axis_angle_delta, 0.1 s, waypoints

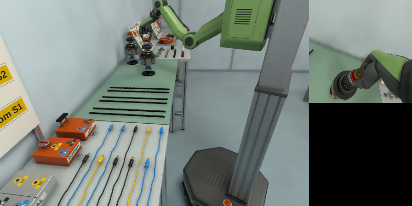R 665 -103 1053, 0 0 -100, 99 15 0, 23, tips 15 20 124, 15 72 125, 6 45 70, -10 42 62. Base. Camera -124 899 1303, 51 -69 -51, -82 -58 -4

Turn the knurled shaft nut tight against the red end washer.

position: 0.0 0.0 0.0; rotation: -0.73 0.23 -0.65 0.2; gripper: 2.5; thumb: -1.0 0.0 0.0; index: 1.1 0.0 0.0; middle: 0.0 0.0 -0.1; ring: 0.0 0.0 0.0
